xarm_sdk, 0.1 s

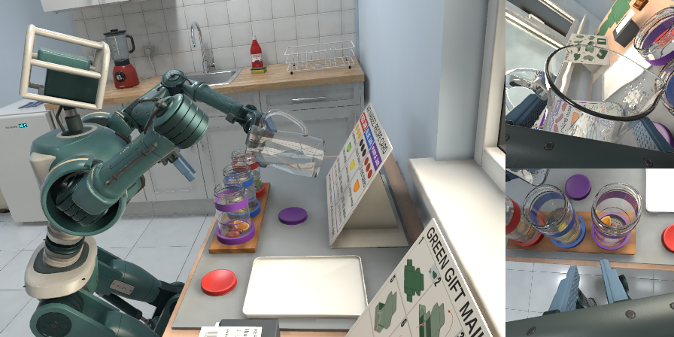R 295 -69 202, 47 -6 -88, -12 -99 0, 31. L 520 -58 228, 1 -98 -18, -32 17 -93, 101. Base. Camera 265 -1125 637, 17 90 -39, 96 -24 -12
right.set_servo_cartesian([295.2, -69.3, 201.5, 179.8, -28.1, -7.0])
right.set_gripper_position(237)
left.set_servo_cartesian([520.3, -57.9, 227.8, -100.8, -18.5, -176.2])
left.set_gripper_position(784)
base.move(0.0, 0.0, 0.0)

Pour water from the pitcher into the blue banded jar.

right.set_servo_cartesian([294.4, -69.2, 201.9, 179.8, -28.2, -7.0])
left.set_servo_cartesian([519.8, -57.5, 231.1, -99.8, -17.0, -176.5])
left.set_gripper_position(710)
base.move(-0.2, 0.0, 0.0)
